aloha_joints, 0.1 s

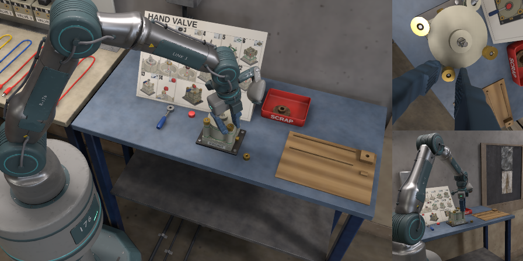R joints -33 26 97 4 46 73, 526 342 117, 13 15 -98, 65 73 20, 29. Torso joints 110. Base. Camera 730 -508 1055, -24 62 -75, 94 35 -1
[-0.583, 0.457, 1.689, 0.075, 0.797, 1.267, 0.32, 0.110, 0.000, 0.000, 0.000]

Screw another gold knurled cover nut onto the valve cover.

[-0.552, 0.480, 1.649, 0.196, 0.879, 0.657, 0.32, 0.110, 0.000, 0.000, 0.000]
